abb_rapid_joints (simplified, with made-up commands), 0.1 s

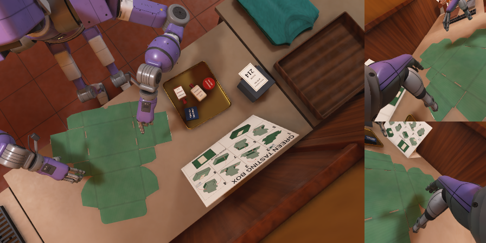R joints 77 53 -41 112 65 -68 12, 538 -174 127, 0 8 -100, 84 54 4, 96, tips 15 -12 123, 21 106 124, 4 106 125, -13 107 122. L joints 68 59 -30 125 64 -70 15, 491 183 154, 7 -6 -100, -82 56 -9, 72, tips 15 12 123, 15 -105 124, 6 -43 74, -10 -40 66. Torso joints 334. Base. Camera 711 245 1179, -14 6 -99, 42 91 0
T_ROB_R: MoveAbsJ [77.4,53.3,-41.3,111.6,64.9,-68.1,12.3], v10, fine, tool0;
T_ROB_R: g_MoveTo 96.0;
T_ROB_R: Set_thumb [14.9,-12.1,123.1];
T_ROB_R: Set_index [21.1,105.7,124.2];
T_ROB_R: Set_middle [4.0,106.4,125.3];
T_ROB_R: Set_ring [-12.5,106.7,121.6];
T_ROB_L: MoveAbsJ [67.6,59.0,-29.7,125.3,63.8,-70.4,15.0], v10, fine, tool0;
T_ROB_L: g_MoveTo 71.6;
T_ROB_L: Set_thumb [15.2,12.3,123.0];
T_ROB_L: Set_index [15.0,-105.2,123.8];
T_ROB_L: Set_middle [6.0,-43.3,74.5];
T_ROB_L: Set_ring [-9.7,-40.1,66.2];
Set_torso [334.5];
Set_base [0.0,0.0,0.0];

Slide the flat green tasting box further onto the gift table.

T_ROB_R: MoveAbsJ [72.4,52.0,-42.4,106.2,64.8,-57.4,-0.6], v300, fine, tool0;
T_ROB_R: Set_thumb [14.9,-12.0,123.1];
T_ROB_R: Set_index [21.1,105.6,124.3];
T_ROB_R: Set_middle [3.9,106.3,125.3];
T_ROB_R: Set_ring [-12.6,106.7,121.6];
T_ROB_L: MoveAbsJ [62.0,59.0,-31.0,123.4,66.7,-62.2,3.4], v300, fine, tool0;
T_ROB_L: g_MoveTo 71.4;
T_ROB_L: Set_thumb [15.1,12.1,123.1];
T_ROB_L: Set_index [14.9,-105.4,124.1];
T_ROB_L: Set_middle [6.1,-43.2,74.2];
T_ROB_L: Set_ring [-9.8,-39.8,66.9];
